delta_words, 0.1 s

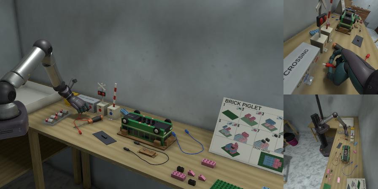R -369 914 1969, 20 91 35, 82 4 -57, 1, tips 17 34 107, 23 56 109, 6 45 62, -11 43 56, -22 42 51. Base. Camera 943, 0 37 93, 100 0 0

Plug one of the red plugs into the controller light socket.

R right 2 away 3 tipaway 3 cw 1 tipright 3 close 1t503512493i498488493m500500499r500500499l500500499 B500500500
